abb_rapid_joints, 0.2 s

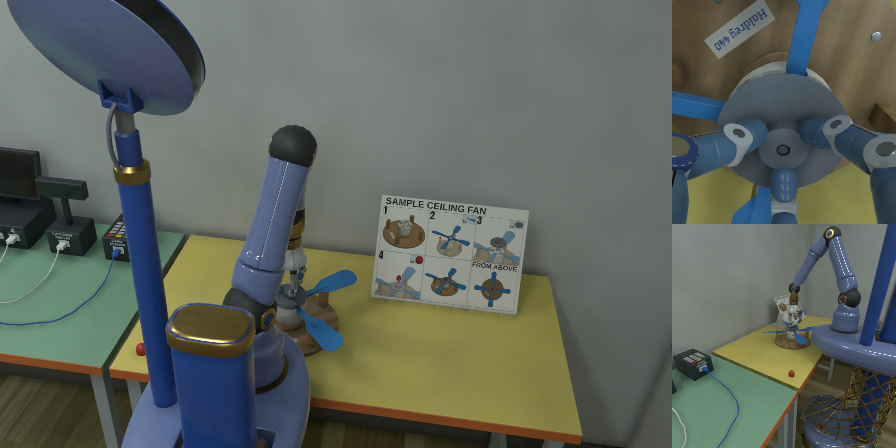R joints 28 22 29 132 -20 30 -11, 395 -8 122, 0 1 -100, 88 47 1, 26, tips 0 -21 147, 17 10 147, -19 11 146. Torso joints 595. Base. Camera -931 -302 1210, 83 11 -54, 16 -99 4
MoveAbsJ [28.2,22.3,29.5,131.6,-20.2,30.3,-11.1], vmax, fine, tool0;
g_MoveTo 25.7;
Set_thumb [0.0,-20.7,146.6];
Set_index [17.3,10.1,146.8];
Set_middle [-18.8,10.9,146.2];
Set_torso [594.8];
Set_base [0.0,0.0,0.0];

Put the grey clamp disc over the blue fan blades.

MoveAbsJ [27.9,22.6,29.2,131.6,-20.6,30.0,-10.7], vmax, fine, tool0;
g_MoveTo 10.7;
Set_thumb [0.0,-10.4,142.4];
Set_index [4.4,2.1,140.9];
Set_middle [-7.3,3.9,140.8];
Set_base [0.1,-0.1,0.0];
